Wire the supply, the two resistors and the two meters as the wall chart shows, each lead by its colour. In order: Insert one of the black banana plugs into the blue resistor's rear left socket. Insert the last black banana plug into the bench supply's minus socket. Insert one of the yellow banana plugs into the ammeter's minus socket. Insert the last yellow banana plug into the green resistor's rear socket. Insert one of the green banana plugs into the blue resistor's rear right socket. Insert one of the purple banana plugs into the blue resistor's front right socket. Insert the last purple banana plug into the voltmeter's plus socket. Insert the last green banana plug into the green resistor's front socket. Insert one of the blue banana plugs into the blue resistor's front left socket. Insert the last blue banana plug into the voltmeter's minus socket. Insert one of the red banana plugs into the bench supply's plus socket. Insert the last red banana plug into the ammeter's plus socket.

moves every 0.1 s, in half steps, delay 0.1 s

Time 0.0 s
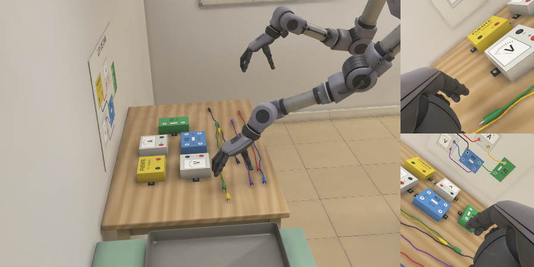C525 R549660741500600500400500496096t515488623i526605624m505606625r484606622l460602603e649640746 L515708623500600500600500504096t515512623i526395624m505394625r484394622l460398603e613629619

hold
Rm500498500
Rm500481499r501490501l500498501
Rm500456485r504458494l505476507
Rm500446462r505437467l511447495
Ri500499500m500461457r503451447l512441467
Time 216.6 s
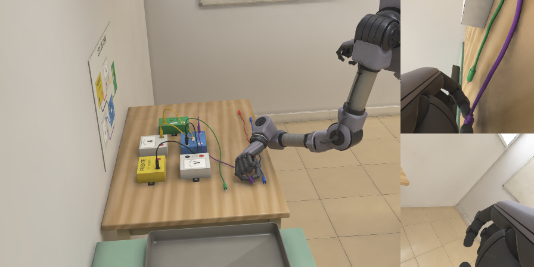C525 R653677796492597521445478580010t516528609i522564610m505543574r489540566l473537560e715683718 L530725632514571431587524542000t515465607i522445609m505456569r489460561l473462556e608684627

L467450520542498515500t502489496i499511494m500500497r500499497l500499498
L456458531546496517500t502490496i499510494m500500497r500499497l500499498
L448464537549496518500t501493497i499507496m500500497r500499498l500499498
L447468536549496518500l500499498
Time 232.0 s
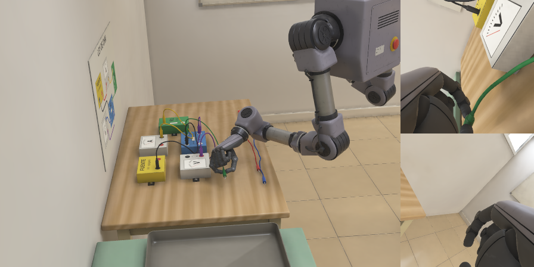C525 R604677794492597521445478581010t516528609i522564610m505543574r489540566l473537560e665683716 L507715630500582443596516523000t514465608i522445610m505456565r488459558l473462553e593683612

L482416552550514492500t503486493i499514490m500499498l500499499
L480422559551514491500t503484492i499516489r500499499l500499499
L478438567550514489500r500499499l500499499
L476448577550514492500t502488495i499512493l500499499
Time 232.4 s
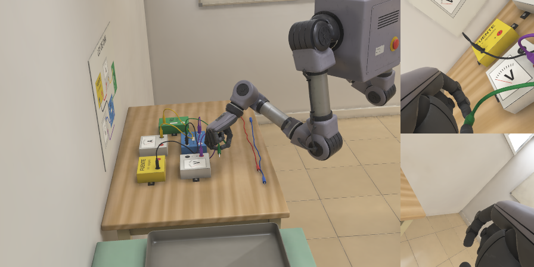C525 R604677794492597521445478581010t516528609i522564610m505543574r489540566l473537560e665683716 L503699643502597476599502516000t514465608i522445610m505455563r488458556l472460551e588684614

L475460585551516491500t502493497i500508495m500500499
L476472587550516489500t502491496i499509494
L474480588550518489500t503490495i499511493
L476488590550518489500t503488495i499512492
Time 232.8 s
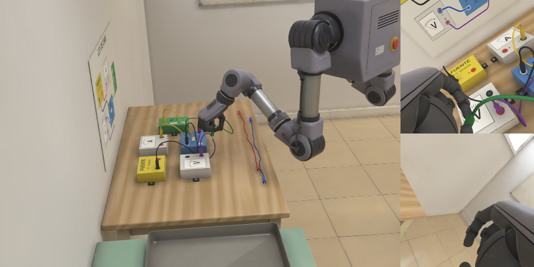C525 R604677794492597521445478581010t516528609i522564610m505543574r489540566l473537560e665683716 L498691662508599512600491503000t514465608i522445610m505455562r488457555l472460551e574685616

L477492588549520488500t503486494i499514491m500500501
L476496590549522488500t503485492i499515489
L473496586549522488500t504484492i499516489
L473498589549522488500
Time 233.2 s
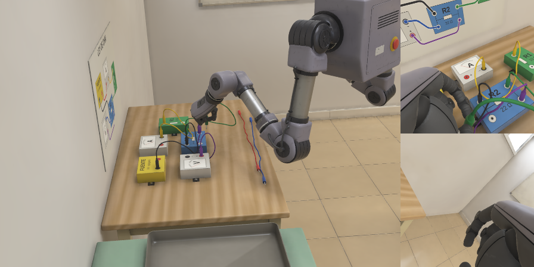C525 R604677794492597521445478581010t516528609i522564610m505543574r489540566l473537560e665683716 L493689682521588542597485483000t514465608i522445610m505455563r488457555l472460550e561684610

L470498596541520488500
L468500603533518490500
L464502614521512494500
L462504621
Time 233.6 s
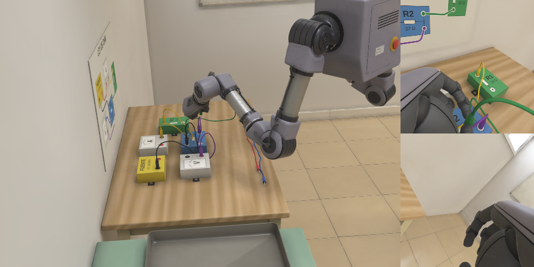C525 R604677794492597521445478581010t516528609i522564610m505543574r489540566l473537560e665683716 L488687704535572560592485464000t514465608i522445610m505455563r488457555l472460550e551682612

L461506623502494499500
L460512622500490500500
L452524615498484501500
L447540604498480501500
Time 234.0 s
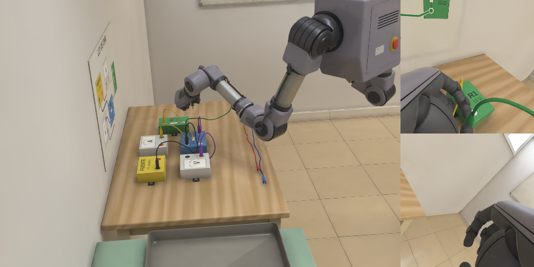C525 R604677794492597521445478581010t516528609i522564610m505543574r489540566l473537559e665683716 L479688730534570563593484466000t514465608i522445610m505455563r488457555l472460550e548679641

L442562585498480501500
L443576557498484501500
L460578523498488501500
L480562497
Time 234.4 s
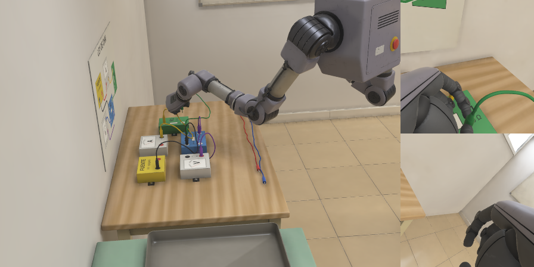C525 R604677794492597521445478581010t516528609i522564610m505543574r489540566l473537560e665683716 L467700746527570566596484477000t514465608i522445610m505455563r488457555l472460550e543670657

L494540492t504483491i499517488
Lt503487494i499513492m500500499
L499502498t502492497i499509495
hold
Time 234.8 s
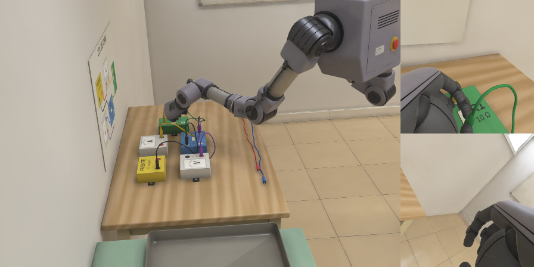C525 R604677794492597521445478581010t516528609i522564610m505543574r489540566l473537560e665683716 L465707745526571566597485479000t514465608i522445610m505455562r488457555l472460550e542670657

hold
hold
hold
hold
hold
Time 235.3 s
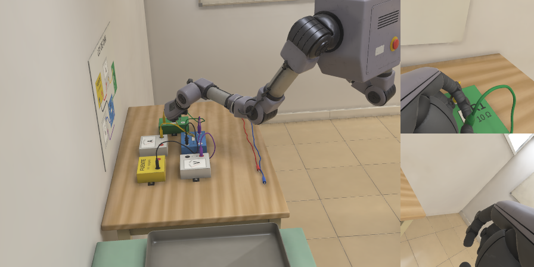C525 R604677794492597521445478581010t516528609i522564610m505543574r489540566l473537560e665683716 L465707744525571566597485479000t514465608i522445610m505455562r488457555l472460550e542670657

hold
hold
L506504518500498500500
L513510533
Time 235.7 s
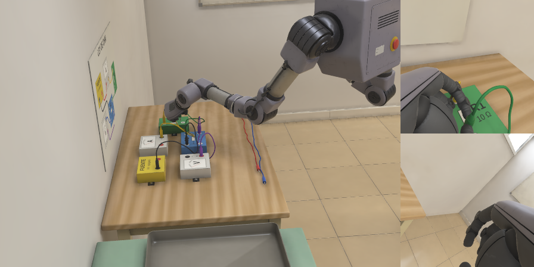C525 R604677794492597521445478581010t516528609i522564610m505543574r489540566l473537560e665683716 L465707745525571566597485480000t514465608i522445610m505455562r488457555l472460550e542670657

L512518531
L507522515
L502518506
L501510504
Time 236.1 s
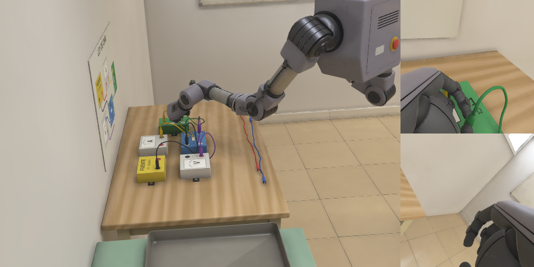C525 R604677794492597521445478581010t516528609i522564610m505543574r489540566l473537560e665683716 L467711750525571566597484480000t514465608i522445610m505455562r488457555l472460550e543668661

L501506502
L500506500500498500500
hold
hold
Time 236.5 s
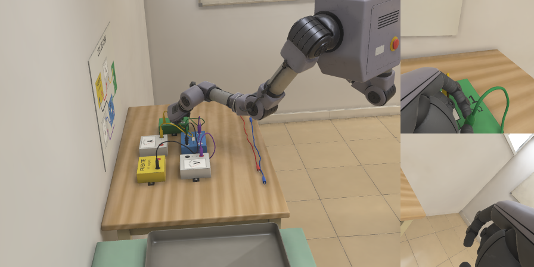C525 R604677794492597521445478581010t516528609i522564610m505543574r489540566l473537560e665683716 L467712750524571566597485481000t514465608i522445610m505455562r488457555l472460550e543668662

L500500500
L502502499
hold
L499502498
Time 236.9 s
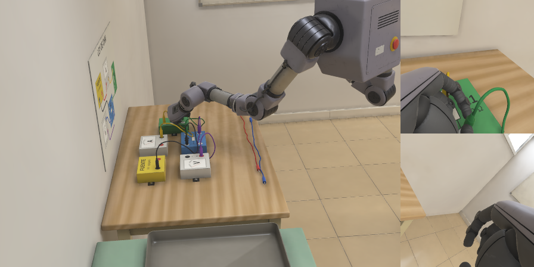C525 R604677794492597521445478581010t516528609i522564610m505543574r489540566l473537560e665683716 L467713750524571566597485481000t514465608i522445610m505455562r488457555l472460550e543668662

L499504498
L500506500
hold
Lt502490496i499510494m500500501
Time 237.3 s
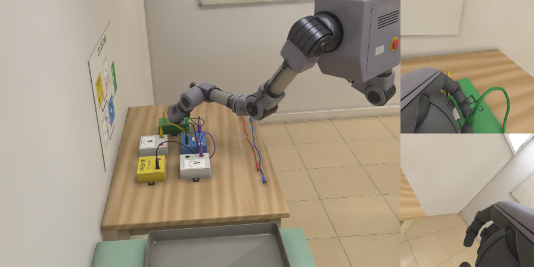C525 R604677794492597521445478581010t516528609i522564610m505543574r489540566l473537560e665683716 L467713750524571567597485481000t515465608i522445610m505455562r488457555l472460550e543668662

Lt502488495i499512493
Lt503486493i499513491
Lt503484492i499515490
L503510500t504482491i499517488
L503514500
L504516499t503482491
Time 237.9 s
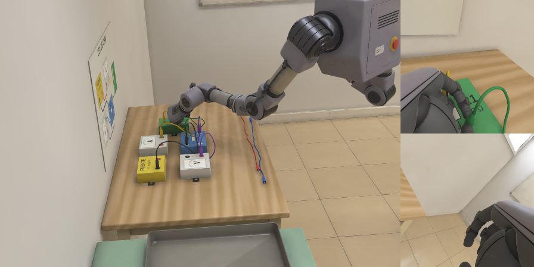C525 R604677794492597521445478581010t516528609i522564610m505543574r489540566l473537560e665683716 L467713750524571567597485481000t515465608i522445610m505455563r488457555l472460550e543668662

L505518496
hold
hold
hold
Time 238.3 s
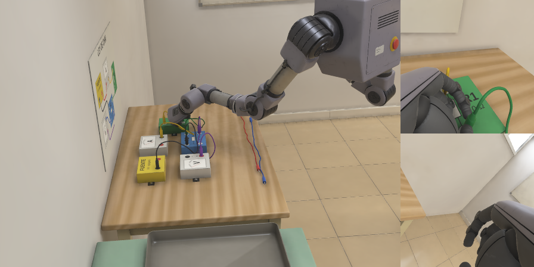C525 R604677794492597521445478581010t516528609i522564610m505543574r489540566l473537560e665683716 L467715750524570567597485481000t514465608i522445610m505455563r488457555l472460550e543668662

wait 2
L502504499t504484492i499515490r500500501l500500501
L502500499t503491495i500507494m500501504r500501504l500501504
Lt502500499i501497498m500500506r500501505l501502506
L500502500t502504500i501492500m500502508r500503507l501503506
L500498500t501506500i501492500m500501508r500502507l500501505
L500490500498502501500l500500503
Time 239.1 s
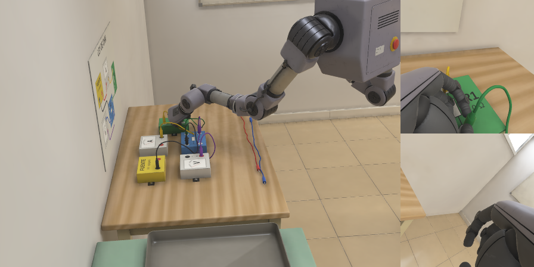C525 R604677794492597521445478581010t516528609i522564610m505543574r489540566l473537560e665683716 L468715750524571566597484481002t515466608i522442609m505456569r489459561l473462556e543668662

L503474500490508503500t500502500i500498500
L504462502482512503500t500497500i500501500
L501468502487508503500t500494500i500504500
L500488500i500505500
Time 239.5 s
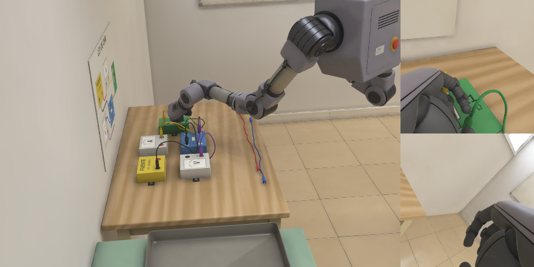C525 R604677794492597521445478581010t516528609i522564610m505543574r489540566l473537560e665683716 L468710750526575560596485478007t516470608i522437609m505457574r489460566l473462559e543667663

Li500505500
L500502500i500505500
Lt500499500i500505500
L500504500t500498500i500505500
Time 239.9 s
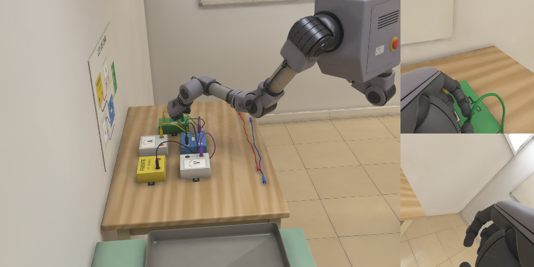C525 R604677794492597521445478581010t516528609i522564610m505543574r489540566l473537560e665683716 L468709750526577558596485477000t516464608i522443609m505457574r489460566l473462559e542666664

Lt500497500i500505500
L500504500t500496501i500505500
L500510500t500496500i500504499
L502518499t500496500i500505499
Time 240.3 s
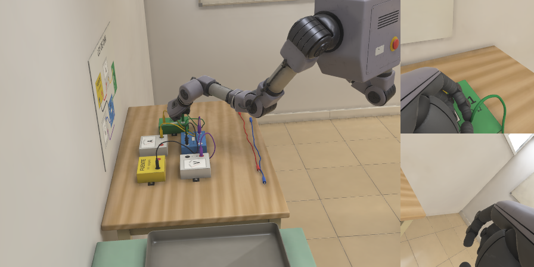C525 R604677794492597521445478581010t516528609i522564610m505543574r489540566l473537560e665683716 L468710750526577558596485477000t516462608i521449610m505457574r489460566l473462559e542666664

L505524496t500496498i499504498
L508530494t501489494i499511493m500500497r500499498l500500498
L513538490t503482489i499516487r500500497
L514542489t503480489i499517487m500500497r500500497l500500497
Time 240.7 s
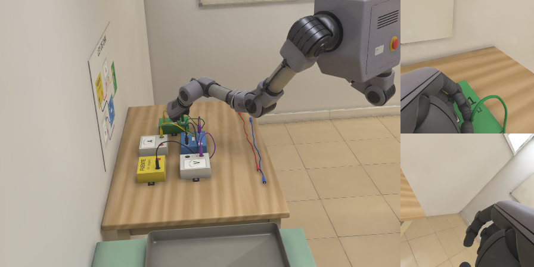C525 R603677795492597521445478581010t516528609i522564610m505543574r489540566l473537559e665683716 L467711750526576559596486477000t516462608i521450609m505457574r489460565l473462559e542666664

L517546489m500500497r500500497
L517546489t502482491i499516489m500500497r500500497l500500498
L517548489m500500497r500500497l500500498
L517546489495502496500t502482492m500500497r500499497l500500498
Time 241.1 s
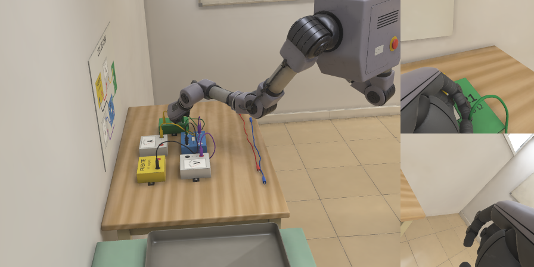C525 R603677795492597521445478581010t516528609i522564610m505543574r489540566l473537560e665683716 L468712750525576560596487477000t517461605i521451606m505457569r489460561l473462556e543667663

Li499515491m500500497r500499497l500499498
L517546487m500500497l500499498
L516542488t502482492r500499498
L511524491t501488496i500508495m500500501r500500501l500501500
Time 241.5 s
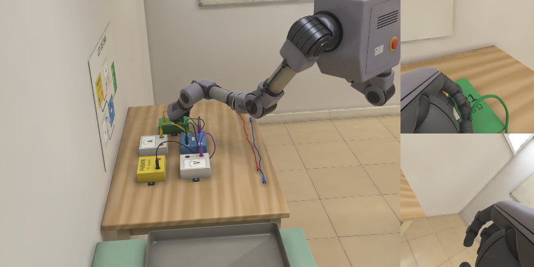C525 R603677795492597521445478581010t516528609i522564610m505543574r489540566l473537560e665683716 L468713750525577559596487476000t517461605i521452606m505457565r488459558l473461553e543667663

L505506496t499500501i500495501m500500506r500501505l500501504
L503502498t499509503i501486503m500500509l500500506
L502500496t499511503i501486503r500501506l500501505
L495486486t499510502i501488502r500500505l500500503
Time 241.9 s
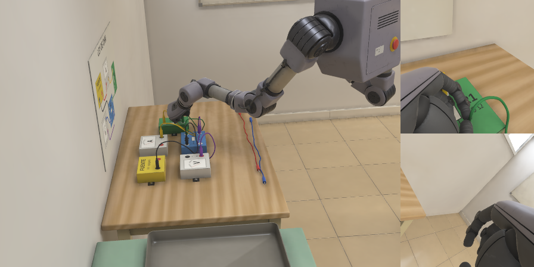C525 R604677794492597521445478581010t516528609i522564610m505543574r489540566l473537560e665683716 L468712750526577558596485476000t516463606i522445608m505457571r489460561l473462556e542666664

L486468473500500500500t500504501
L487446454490496503500t500501500i500499500l500500501
L497432437479494506500i500502500
L514446413470492508500
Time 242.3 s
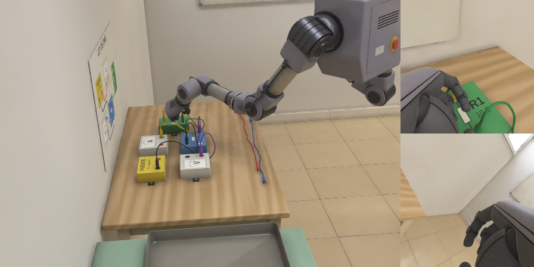C525 R604677794492597521445478581010t516528609i522564610m505543574r489540566l473537560e665683716 L466706744525579556596485478011t515472609i523434610m505457574r489460566l473462559e542668661

L527468391465492510500
L538486379462490509500
L541492380462490509500
L541496380462490509500
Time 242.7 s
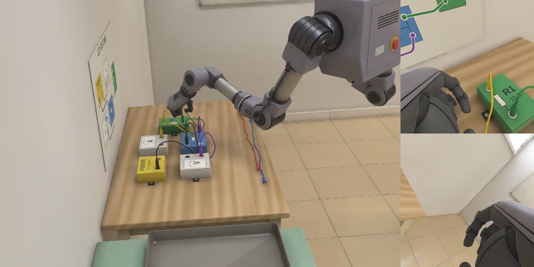C525 R604677794492597521445478581010t516528609i522564610m505543574r489540566l473537560e665683716 L470698722516591537598488488010t515472608i522436610m505457574r489460566l473462560e550675654

L539498377460490511500
L540500375460490511500
L540500378462490509500
L540502378460490508500
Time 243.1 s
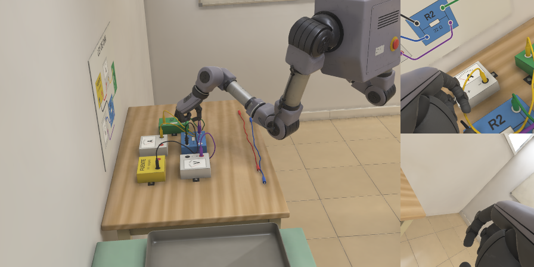C525 R604677794492597521445478581010t516528609i522564610m505543574r489540566l473537560e665683716 L478697696507599513600494498010t515472608i522436610m505457574r489460566l473462560e560680645

L538504382460490508500
L540510381462490509500
L541516380460490511500
L540524381460490511500
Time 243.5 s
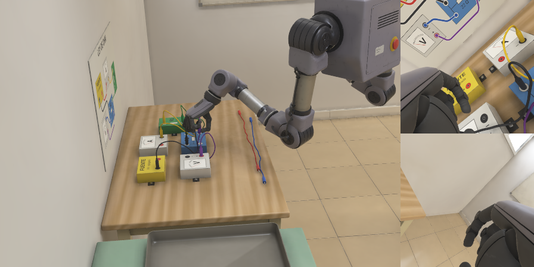C525 R604677794492597521445478581010t516528609i522564610m505543574r489540566l473537560e665683716 L487698669500599486600501506010t515472608i522436610m505457574r489460566l473462560e571684635

L538532385462490509500
L536546389462490509500
L533556402463490508500
L521558436472492506500
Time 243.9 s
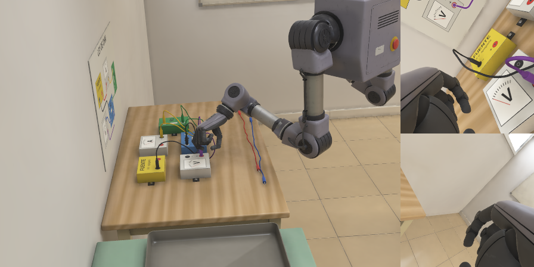C525 R604677794492597521445478581010t516528609i522564610m505543574r489540566l473537560e665683716 L494704644495591459599511512010t515472608i522436610m505457574r489460566l473462560e582685618

L510552467481496505500
L503532488490498503500
hold
L500502500
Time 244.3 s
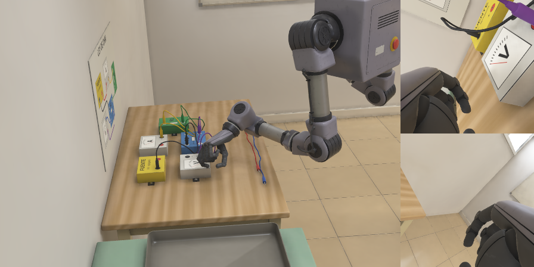C525 R604677794492597521445478581010t516528609i522564610m505543574r489540566l473537560e665683716 L497714634494584446598516514010t515472608i522436610m505457574r489460566l473462560e587684611

hold
B499499500
B494494500
B486484500
B476472500
